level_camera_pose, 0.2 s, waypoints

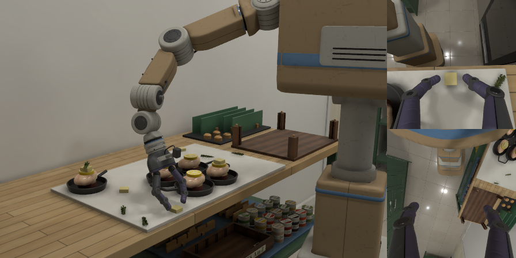R 564 8 1548, 0 100 0, -90 0 43, 126, tips 0 -74 146, 0 74 147. L -50 503 1200, 35 89 -29, -64 0 -77, 44, tips 0 30 146, 0 -30 147. Base. Camera 544, 0 24 97, 100 0 0
R641502637500600500410500543126t500500500i500500500 L488626550535589471436500423044t500500500i500500500 B500500500

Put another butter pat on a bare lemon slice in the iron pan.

L487626550535589471436500423044i500499500
